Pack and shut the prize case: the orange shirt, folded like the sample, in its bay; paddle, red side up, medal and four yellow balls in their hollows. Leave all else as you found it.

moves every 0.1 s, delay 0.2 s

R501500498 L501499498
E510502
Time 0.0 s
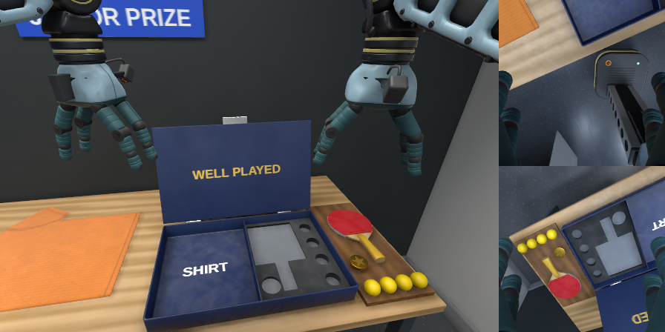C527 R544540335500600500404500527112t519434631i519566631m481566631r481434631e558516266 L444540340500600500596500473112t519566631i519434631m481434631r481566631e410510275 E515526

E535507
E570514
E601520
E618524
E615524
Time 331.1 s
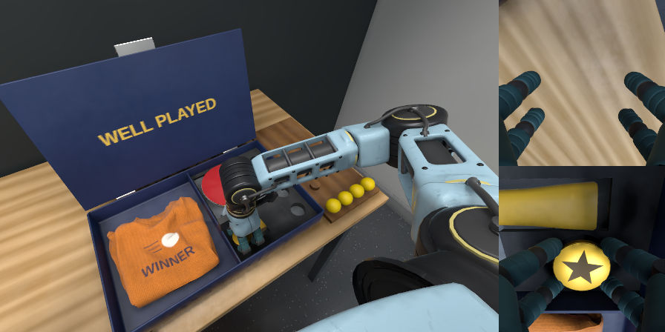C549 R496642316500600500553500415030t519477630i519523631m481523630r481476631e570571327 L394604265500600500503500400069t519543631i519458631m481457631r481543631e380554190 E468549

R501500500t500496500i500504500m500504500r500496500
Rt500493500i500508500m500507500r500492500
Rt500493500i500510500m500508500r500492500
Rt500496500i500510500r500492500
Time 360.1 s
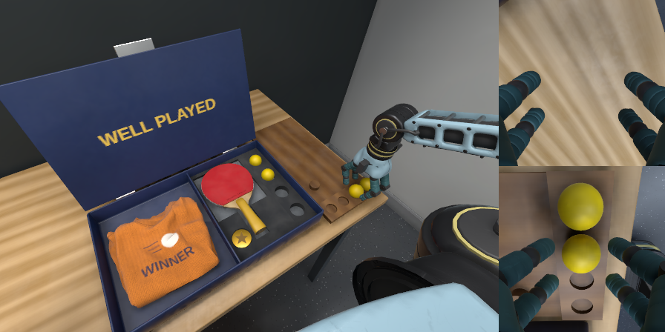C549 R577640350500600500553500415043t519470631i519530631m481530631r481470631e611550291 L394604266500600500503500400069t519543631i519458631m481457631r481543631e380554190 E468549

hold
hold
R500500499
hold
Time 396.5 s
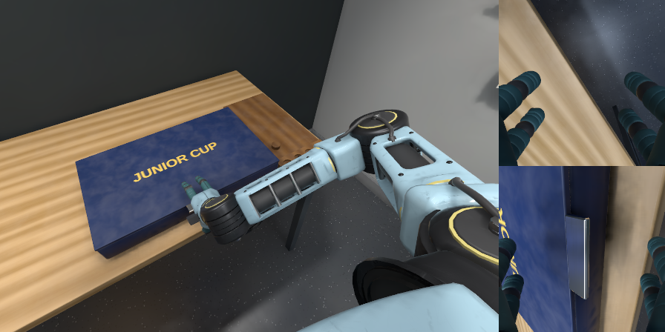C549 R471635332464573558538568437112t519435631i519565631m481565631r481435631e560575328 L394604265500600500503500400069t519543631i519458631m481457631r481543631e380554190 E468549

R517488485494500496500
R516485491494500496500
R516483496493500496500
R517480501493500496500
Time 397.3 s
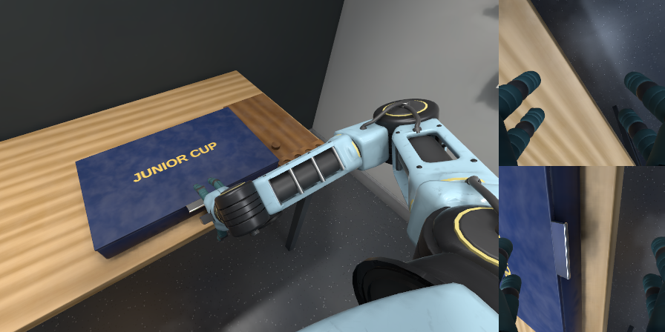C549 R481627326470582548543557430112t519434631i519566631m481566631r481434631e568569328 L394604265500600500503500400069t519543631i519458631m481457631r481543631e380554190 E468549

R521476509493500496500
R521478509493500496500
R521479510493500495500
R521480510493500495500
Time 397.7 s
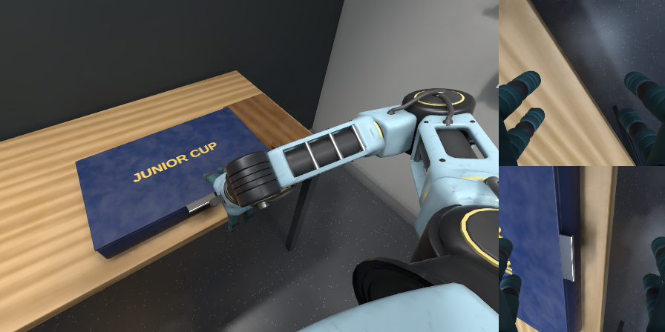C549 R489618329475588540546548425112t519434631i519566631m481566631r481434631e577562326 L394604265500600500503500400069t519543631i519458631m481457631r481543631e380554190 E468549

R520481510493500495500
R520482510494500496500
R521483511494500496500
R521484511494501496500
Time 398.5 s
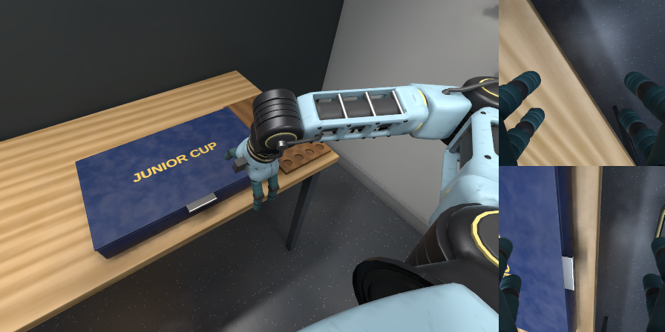C549 R502607335483595527550532419112t519434631i519566631m481566631r481434631e588555320 L394604265500600500503500400069t519543631i519458631m481457631r481543631e380554190 E468549

R509494505498500498500
hold
hold
hold
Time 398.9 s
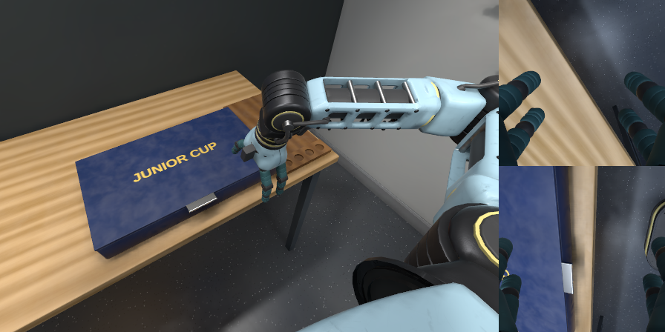C549 R505604337485596524551528418112t519434631i519566631m481566631r481434631e590555319 L394604265500600500503500400069t519543631i519458631m481457631r481543631e380554190 E468549

hold
hold
hold
hold
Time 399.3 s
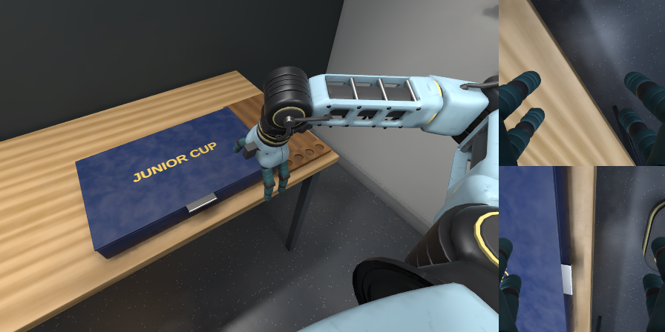C549 R506604338486596523551527418112t519434631i519566631m481566631r481434631e590554319 L394604265500600500503500400069t519543631i519458631m481457631r481543631e380554190 E468549

hold
hold
hold
hold
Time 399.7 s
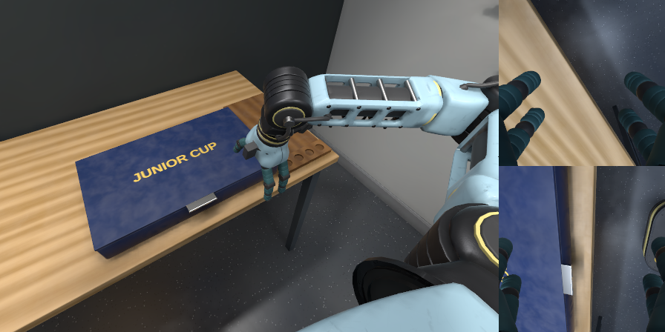C549 R506604338486596523551527418112t519434631i519566631m481566631r481434631e590554319 L394604265500600500503500400069t519543631i519458631m481457631r481543631e380554190 E468549

hold
hold
hold
hold
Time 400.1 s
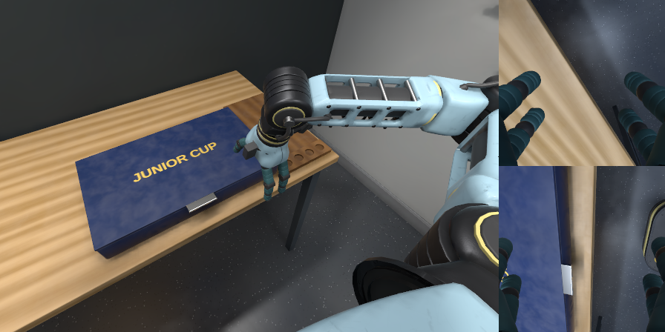C549 R506604338486596523551527418112t519434631i519566631m481566631r481434631e590554319 L394604265500600500503500400069t519543631i519458631m481457631r481543631e380554190 E468549

done
